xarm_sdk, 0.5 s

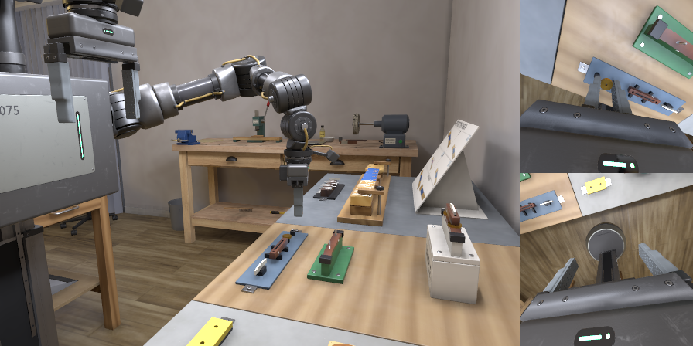R 375 -90 334, 0 0 -100, 0 -100 0, 110. L 533 348 80, 0 0 -100, 24 -97 0, 21. Base. Camera 779 -487 339, -38 91 -19, 92 38 -3
right.set_servo_cartesian([374.9, -90.4, 334.3, 180.0, 0.0, 0.0])
right.set_gripper_position(850)
left.set_servo_cartesian([533.4, 347.9, 79.7, 179.8, 0.0, 13.8])
left.set_gripper_position(160)
base.move(0.0, 0.0, 0.0)

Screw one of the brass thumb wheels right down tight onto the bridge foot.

right.set_servo_cartesian([376.2, -91.1, 333.8, 180.0, 0.0, 0.0])
left.set_servo_cartesian([630.9, 283.5, 92.9, 179.9, -0.1, 15.1])
left.set_gripper_position(122)
base.move(0.1, 0.0, 0.0)
